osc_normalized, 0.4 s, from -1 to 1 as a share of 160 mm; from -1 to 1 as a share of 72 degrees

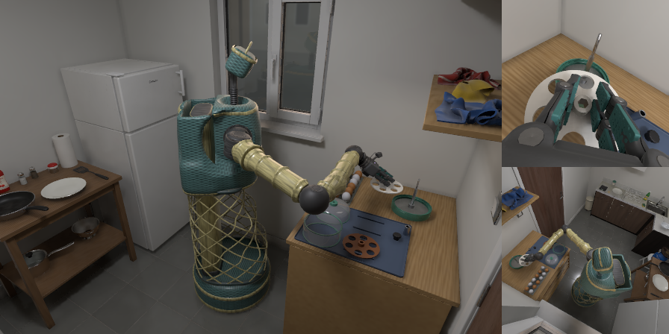R 837 -278 180, 81 -14 -57, -17 -99 0, 28. Base. Camera 126 -1602 956, 1 88 -47, 100 -1 0

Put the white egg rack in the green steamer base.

[0.347, -0.050, 0.397, 0.001, 0.002, -0.020, 0.64, 0.000, 0.000, 0.000]
